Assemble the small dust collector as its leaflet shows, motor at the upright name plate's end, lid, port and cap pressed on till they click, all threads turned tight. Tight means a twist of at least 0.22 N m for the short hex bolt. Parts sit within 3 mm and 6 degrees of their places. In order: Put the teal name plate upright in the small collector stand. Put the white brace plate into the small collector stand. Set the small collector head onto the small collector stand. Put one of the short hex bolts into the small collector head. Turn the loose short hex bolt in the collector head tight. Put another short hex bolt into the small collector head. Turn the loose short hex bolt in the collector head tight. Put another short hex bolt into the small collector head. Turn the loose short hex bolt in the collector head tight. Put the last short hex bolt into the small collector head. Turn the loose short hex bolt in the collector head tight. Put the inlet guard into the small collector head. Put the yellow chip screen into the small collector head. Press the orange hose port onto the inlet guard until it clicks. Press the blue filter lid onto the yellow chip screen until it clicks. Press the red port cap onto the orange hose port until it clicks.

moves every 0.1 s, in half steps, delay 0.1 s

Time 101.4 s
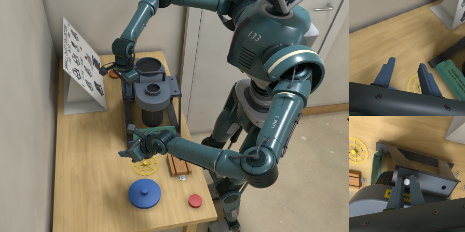C546 R467718487504600502444501583012e496642551 L472727425440569539554499584045e566664365

R498502501505606504500
R498502501505606504500
R498500501505606504500
R498500501505608504500
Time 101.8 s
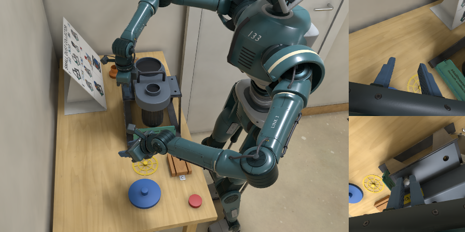C546 R467718487503600501521498598012e496641551 L472727425440569539554499584045e566664365

R498502501505606504500e500486493
R498502501505606504500
R498502501505602504500
R498500501504584502500
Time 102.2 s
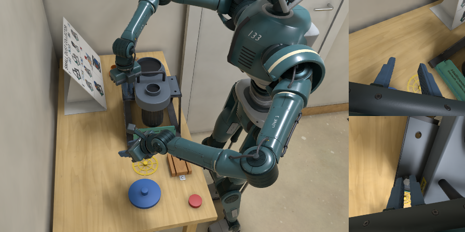C546 R467718487503600501585497553012e496639551 L472727425440569539554499584045e565663365

R498500501504562502510
R498500501503532500507
hold
R502500499500502500500
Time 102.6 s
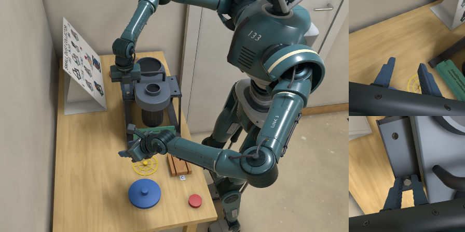C546 R466718487503600502598497518019e496638550 L472727425440569539554499584045e565663365

hold
hold
hold
R498500501500476500500
R500500500499450498500
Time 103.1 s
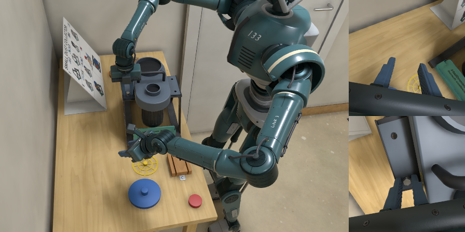C546 R467718487502600502598497517019e496638550 L472727425440569539554499584045e565663365

R500500500498426497500
R500500500496406498500
R500500500495396496500
R502500499495392496500
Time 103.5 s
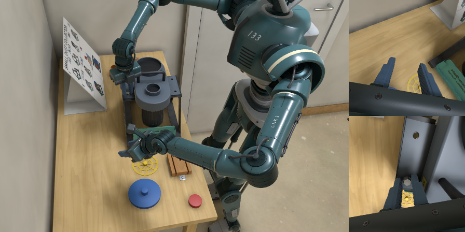C546 R466718487502600502576497565019e496639551 L472727425440569539554499584045e565663365

R500500500496392498500
R500500500496394498500
R500500500497394495500e499502496
R500502500497394495500
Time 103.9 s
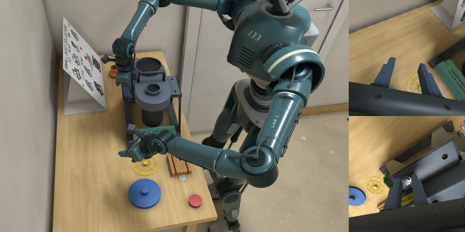C546 R467718487503600502506498600019e496642552 L472727425440569539554499584045e565663365

R500500500496394498500
R500500500496394498500
R500500500495394496500
R500500500495394496500
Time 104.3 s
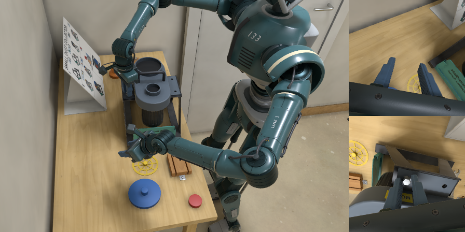C546 R467718487504600502432501573019e496643551 L472727425440569539554499584045e566664365

R498500501496394498500
R500500500496392498500e500500500
R500500500497394495500
R500500500497394495500
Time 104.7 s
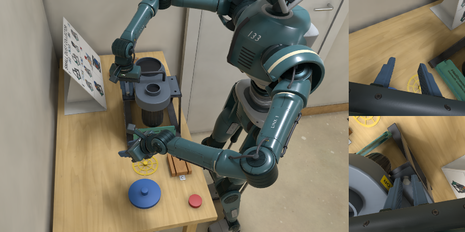C546 R467718487503600503400503502019e496644552 L472727425440569539554499584045e566663365

R500502500495394496500
R500500500496394498500
R500500500496394498500
R500500500495394496500
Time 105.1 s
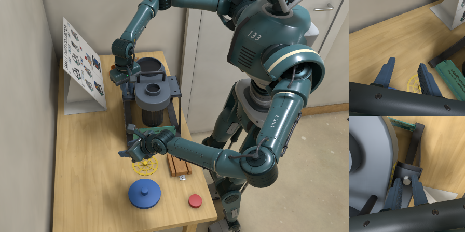C546 R467718487504600503423505437019e496645552 L472727425440569539554499584045e565663365

R498500501497394495500e500498500
R500500500498394497500
R500500500496394498500
R500500500495398496500
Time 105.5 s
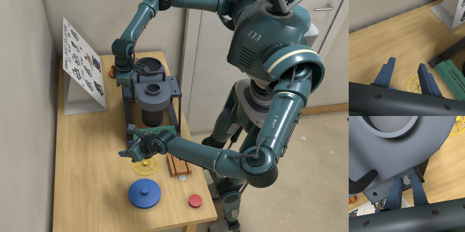C546 R466718487503600503502503400019e496645552 L472728425440569539554499584045e565663365

R500500500498416497500
R500500500499438498490
R500500500499466498500
hold
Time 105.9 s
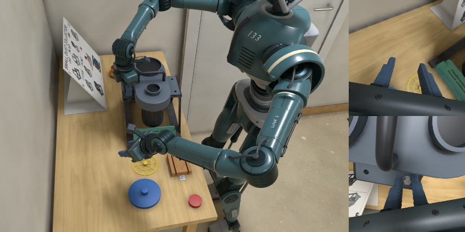C546 R467718487503600503561501421014e496646552 L472727425440569539554499584045e566663365

hold
hold
R500500503500502500496
R500500503501504502500
R500500503501524502500
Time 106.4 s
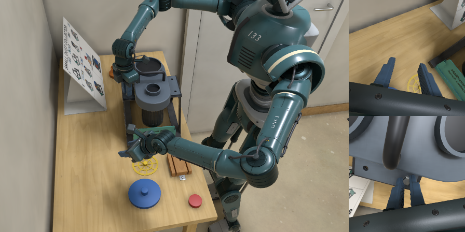C546 R467718487503600503565500424012e496646552 L472727425440569539554499584045e566663365

R500500503501548502500
R500500503504574502500e498492494
R500500503505596504500
R500500503505606504500
